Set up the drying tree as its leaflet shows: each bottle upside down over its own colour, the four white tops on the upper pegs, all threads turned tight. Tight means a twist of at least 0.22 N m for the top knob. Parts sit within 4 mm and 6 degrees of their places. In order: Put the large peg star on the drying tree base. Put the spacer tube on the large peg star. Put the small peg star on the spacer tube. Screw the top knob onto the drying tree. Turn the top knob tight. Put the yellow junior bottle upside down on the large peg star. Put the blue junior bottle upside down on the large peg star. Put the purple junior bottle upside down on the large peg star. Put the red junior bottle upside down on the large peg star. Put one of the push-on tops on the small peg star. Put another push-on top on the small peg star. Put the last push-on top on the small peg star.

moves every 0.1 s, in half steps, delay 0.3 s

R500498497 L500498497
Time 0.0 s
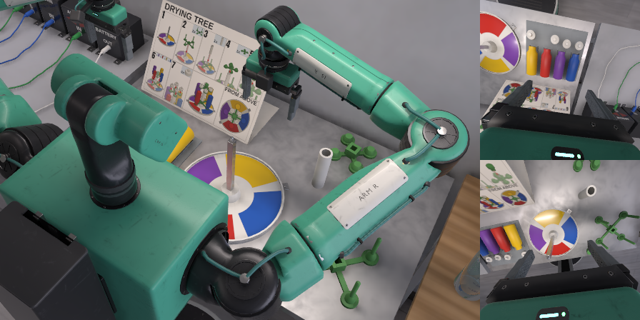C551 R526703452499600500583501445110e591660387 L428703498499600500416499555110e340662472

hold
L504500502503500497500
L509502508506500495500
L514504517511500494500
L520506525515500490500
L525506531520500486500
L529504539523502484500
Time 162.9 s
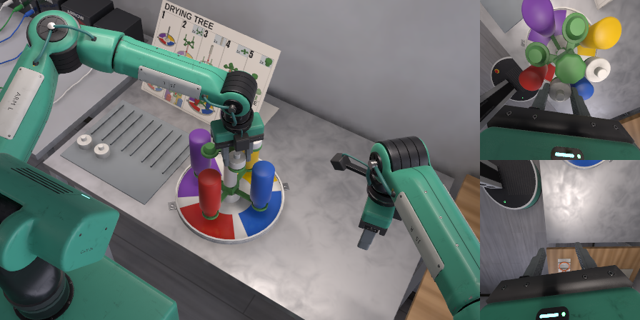C551 R570704370500600500540500592060e584648278 L507730431501600501596499527042e416657447

L497500499500500500516
hold
hold
hold
hold
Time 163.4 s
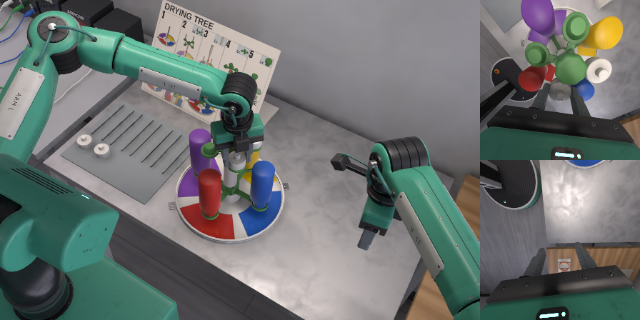C551 R570704370500600500540500592060e584648278 L507730431501600501596499527042e416657447

hold
L497484499
L496468497
L492452493
L485444486500500500504
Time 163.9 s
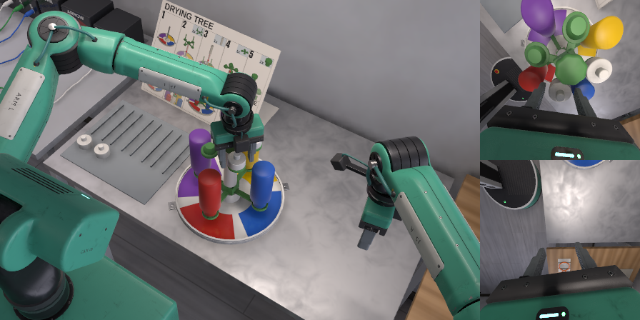C551 R570704370500600500540500592060e584648278 L507730431501600501596499527058e416657447

L466442469500498500500
L446448457
L423468472500496500500
L407492497498496501500e419490511
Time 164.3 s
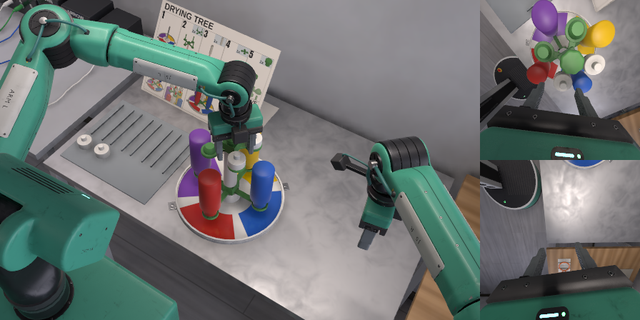C551 R570705370500600500540500592060e584648278 L504719428501600501596499528062e413651446

L404520524498496501500
L407538543500496500500
L414550551500496500500
L419552555498496501500
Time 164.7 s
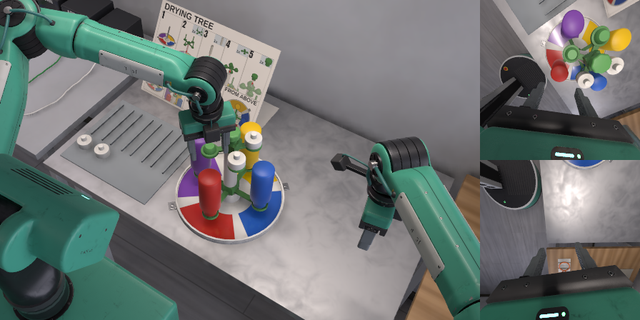C551 R570704370500600500540500592060e584648278 L489715425501600501595499530062e401647447

L420554557499496503500
L420554557501496502500e426534503
L420554557
L421552556500496500500
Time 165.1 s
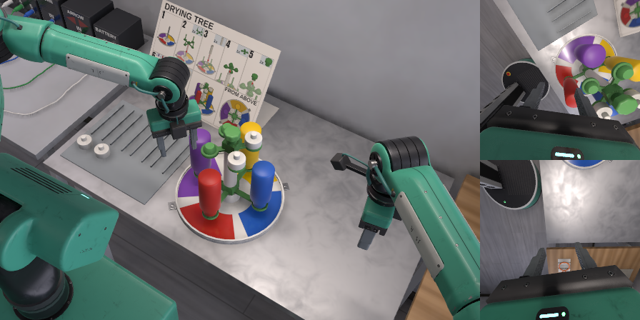C551 R570704370500600500540500592060e584649278 L471726436501600500595499533062e381654450

L421552556
L421552556501496502500
L420554557503496501500e437532485
L421554556
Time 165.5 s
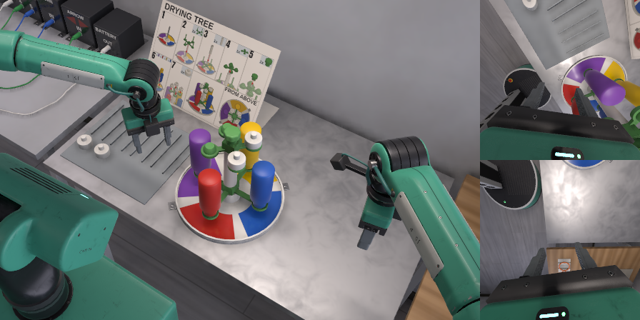C551 R570704370500600500540500592060e584648278 L454738448501600500594499535062e364662450

L421552556500496500500
L423552555
L421554556501496502500
L421552556503496501500e460524481
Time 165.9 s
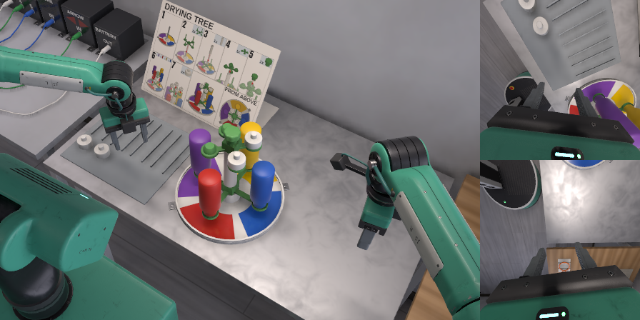C551 R570704370500600500540500592060e584649278 L437750460501600500593500537062e349670447

L427546550e468518484
L438540544500498500500
L451532532500498500500
L466522521
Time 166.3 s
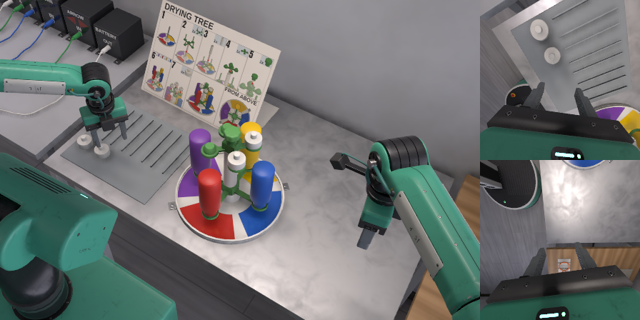C551 R570704370500600500540500592060e584649278 L420761472500600500592500540062e338677442

L480510514
L488506507501498502500
L493504504
L497502502
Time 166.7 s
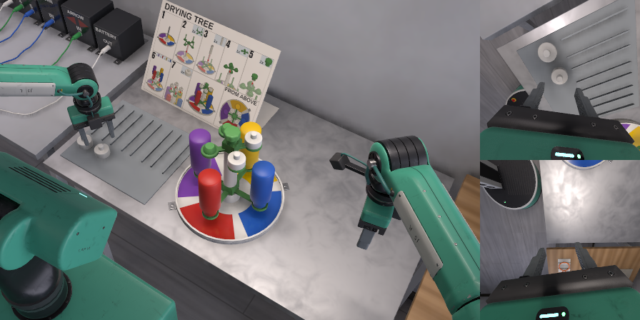C551 R570704370500600500540500592060e584648279 L411768478501600499591500540062e333680439

hold
L499498498
hold
hold
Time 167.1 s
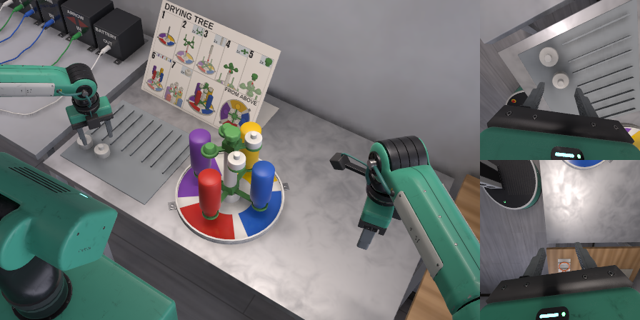C551 R570704370500600500540500592060e584648279 L410769480500600500591500541062e332681439

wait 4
L501510497
L503526496
L503546498502500499500
L503560498
L501554497e512526509
L499534498e505522504
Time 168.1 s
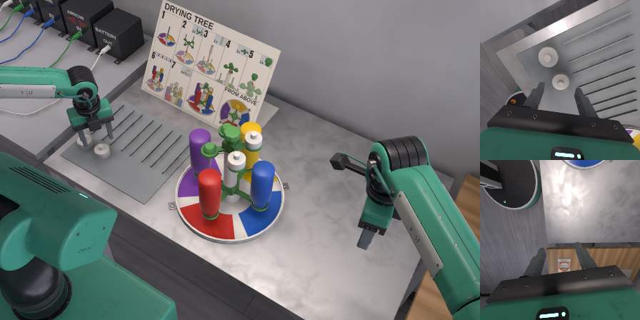C551 R570704370500600500540500592060e584648279 L410772479500600500591500541062e333682440

L499514498
hold
hold
L499498498500500500460
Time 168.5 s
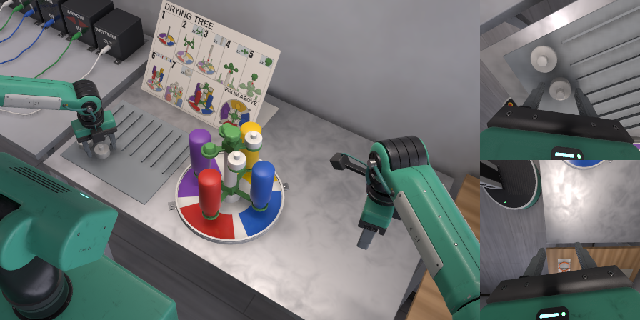C551 R570704370500600500540500592060e584648279 L410783479500600500591500541062e335687441

L499498498500500500460
L499498498500500500460
L499498498500500500490
L499498498500500500490
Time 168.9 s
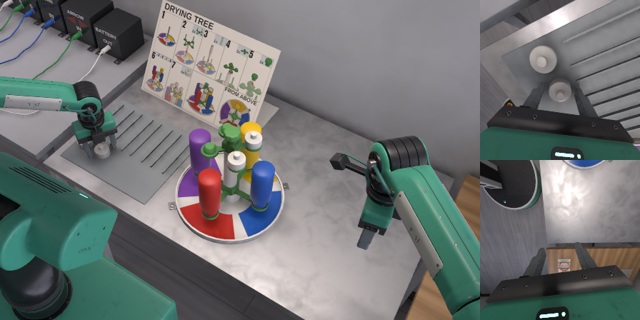C551 R570704370500600500540500592060e584648279 L411783479500600500591500541054e335687441

L499498498500500500490
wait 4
L501484497
L501466497
L505440497
L511418496
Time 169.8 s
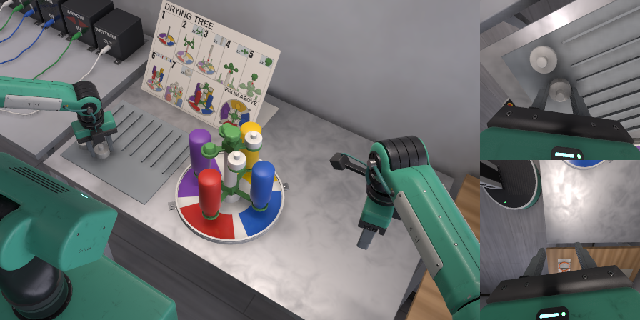C551 R570704370500600500540500592060e584648279 L410783479500600500591500541043e335686441

L531408490
L553410484e529468516
L573420479e546466525
L586432477e561468530
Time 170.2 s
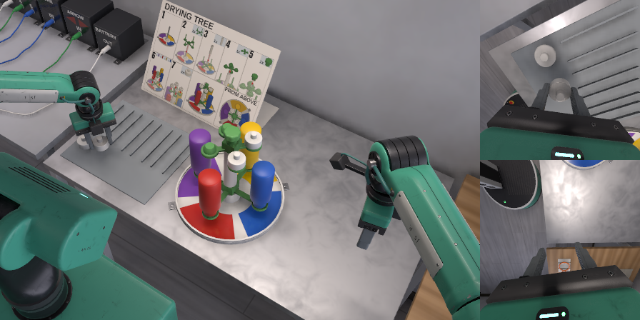C551 R570704370500600500540500592060e584648279 L412772479500600501591499541043e333684440

L589442475e568468531
L594444475
L595446474499500498500
L594446475
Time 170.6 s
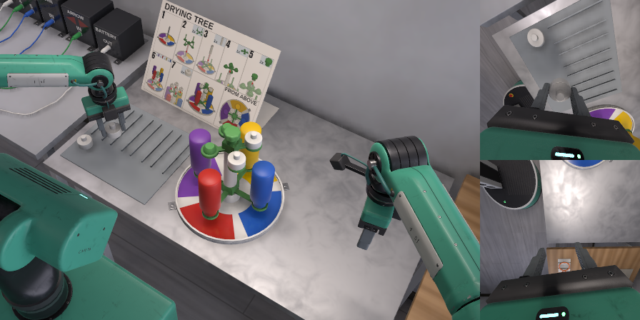C551 R570704370500600500540500592060e584649279 L428753475500600501591500541043e344676445

L592446476
L593448473
L591448474e587468513
L594446475e592466508
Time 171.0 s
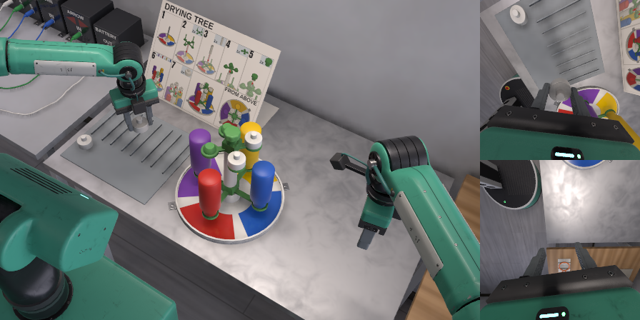C551 R570704370500600500540500592060e584649279 L446743471500600500591500541043e357671450

L592446476
L591448474
L591448474499502498500
L589450475
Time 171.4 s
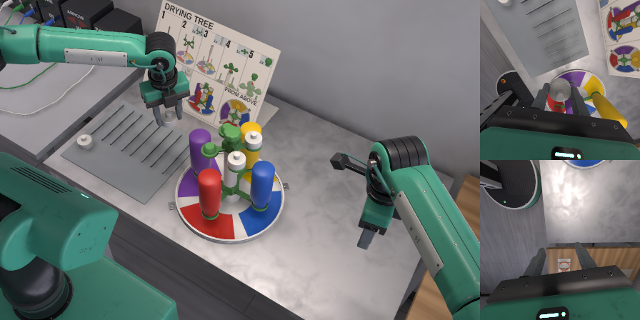C551 R570704370500600500540500592060e584648278 L467732466500600500591500541043e375664453

L587458476500500500500
L582470479
L562492483
L537510488
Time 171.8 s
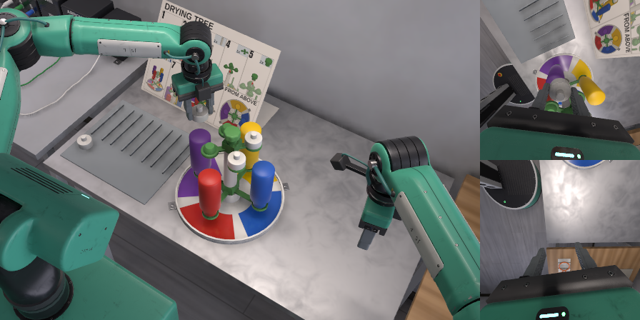C551 R570704370500600500540500592060e584649278 L487722461500600500591500541043e393659452

L515516494499500498500
L502514499
L498510501
L497506499
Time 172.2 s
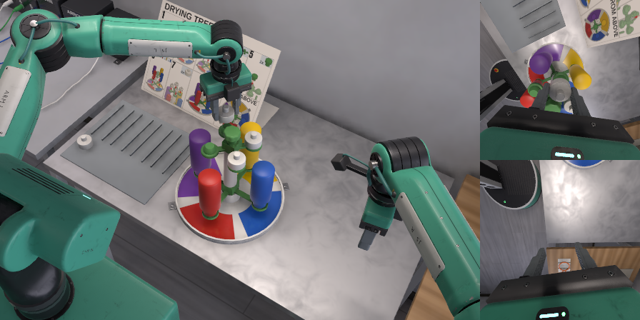C551 R570705370500600500540500592060e584649278 L501720458500600500591500541043e408659450

L497502499
hold
hold
hold
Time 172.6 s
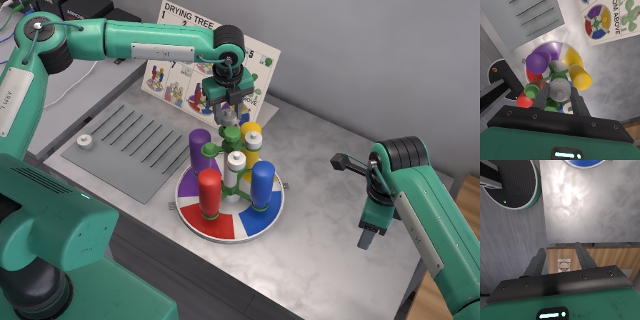C551 R570704370500600500540500592060e584649278 L502722458500600500591500541043e409660450

hold
hold
hold
L496498500
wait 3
L495510498502500499500
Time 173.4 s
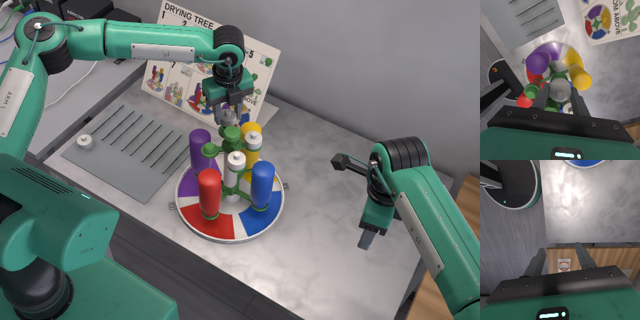C551 R570704370500600500540500592060e584649278 L502722458500600500591500541043e408660450

L494520497
L495526498502500499500
L497526499e503506501
L497524499
L497518499
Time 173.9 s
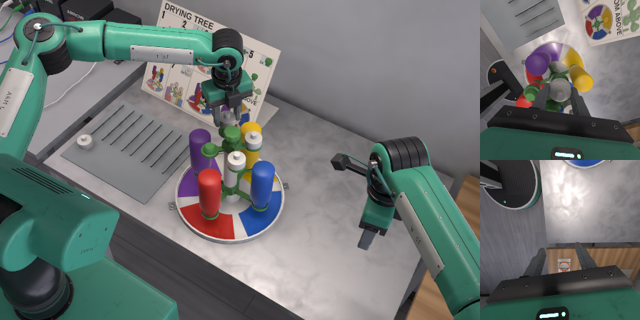C551 R570704370500600500540500592060e584649278 L501724458500600501591500541043e408661451

L497510499
hold
hold
L497500499500500500515
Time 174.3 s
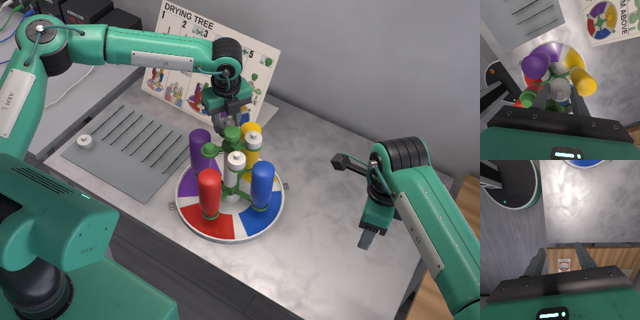C551 R570704370500600500540500592060e584649278 L501730458501600501591499541043e408662451

hold
hold
hold
hold
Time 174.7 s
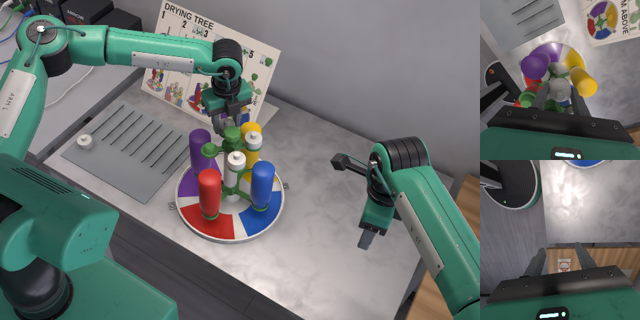C551 R570704370500600500540500592060e584649278 L501730458500600501591499541055e408662451

hold
L497482499
L497466499
L496446500
L491440500502502499504
L473458506502508499500
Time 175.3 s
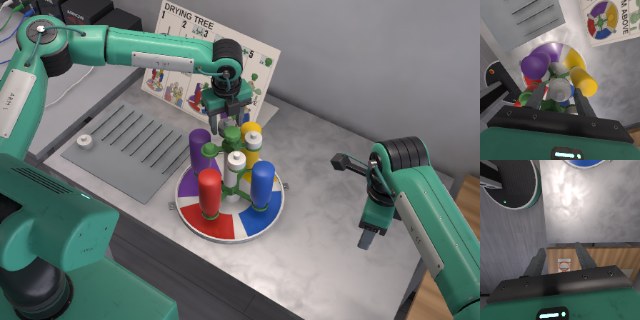C551 R570704370500600500540500592060e584649278 L501729458500600501591499541058e408662451

L451486511500516500500
L425516522500522500500
L407536527500528500500
L401548528500532500500
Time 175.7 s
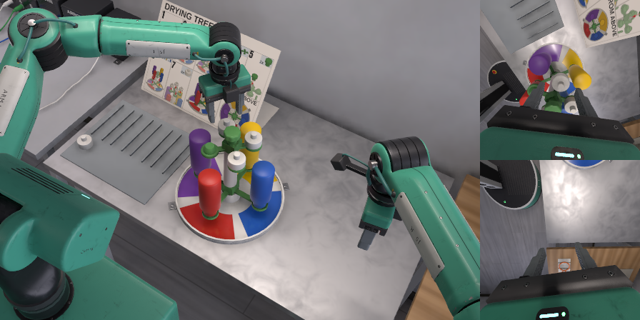C551 R570704370500600500540500592060e584649278 L498719459501600502593498537062e402658450

L401548528500534500500
L401548528500532500500e412530503
L401548528501532502500e414530498
L398548527501532502500e418528493
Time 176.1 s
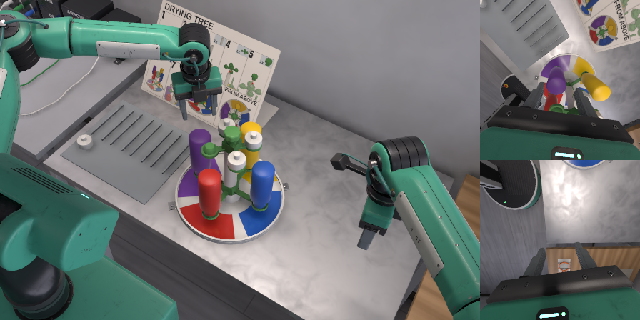C551 R570704370500600500540500592060e584649278 L481725463501600501598499520062e388662453

L401548528500532500500
L399548529500532500500
L399548529501532502500
L401548528501532502500
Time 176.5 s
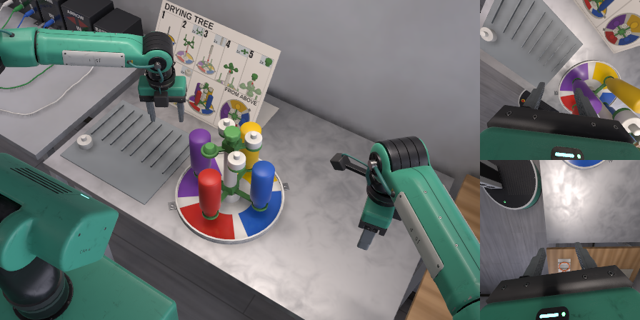C551 R570704370500600500540500592060e584649278 L460736469501600501600499495062e368668452

L403548527501532502500
L398550527501532502500e431524472
L401548528500532500500
L401546528500534500500
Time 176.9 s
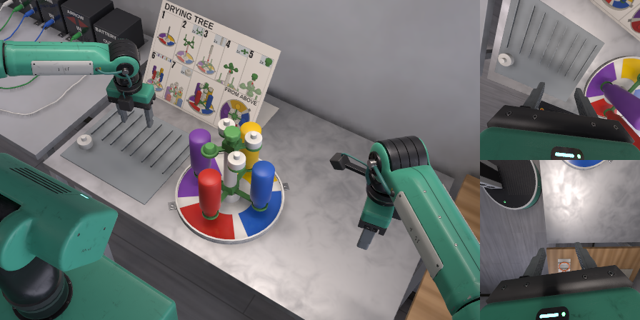C551 R570704370500600500540500592060e584649278 L436748476501600500595499468062e346678447

L401548528501532502500
L407544527503530501500
L416540522502528499500
L435528516500522500500
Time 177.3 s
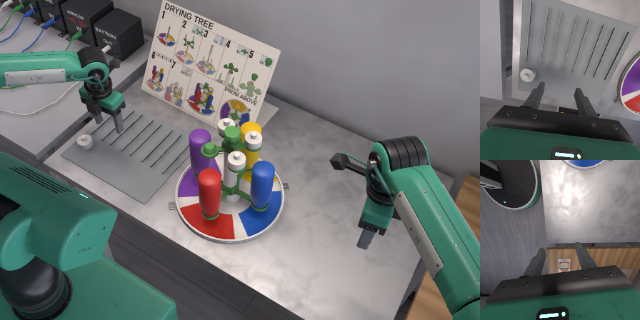C551 R570704370500600500540500592060e584648278 L415759482501600499584499446062e333683439

L456520511501514502500
L474512508501508502500
L483506503500506500500
L491502500
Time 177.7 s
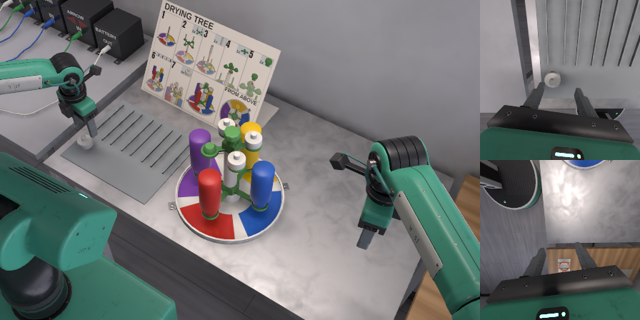C551 R570704370500600500540500592060e584648279 L400766486501600499573499432062e326686435

L495500498
hold
hold
hold
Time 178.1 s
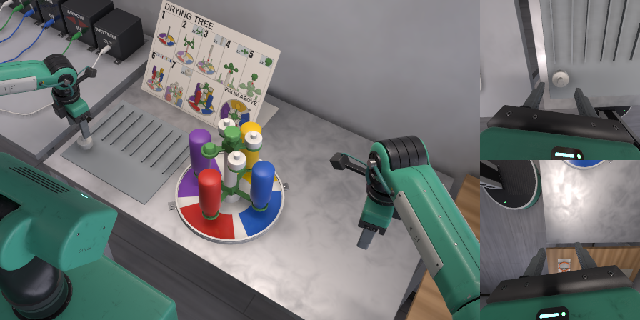C551 R570704370500600500540500592060e584648279 L396769488501600499570499429062e324687434

hold
hold
L503498496
hold
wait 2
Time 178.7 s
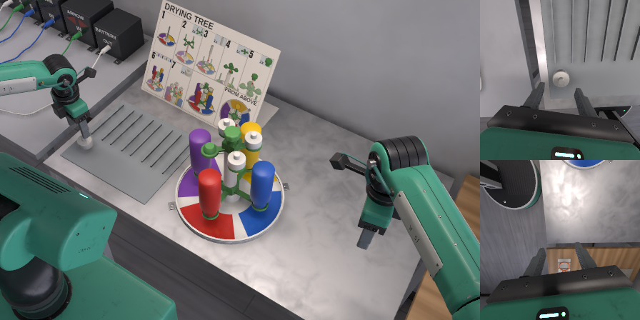C551 R570704370500600500540500592060e584648279 L396769488501600499570499429062e324687433

L502510499501502502500
L503524498e515496510
L504546500
L504558500503500501500
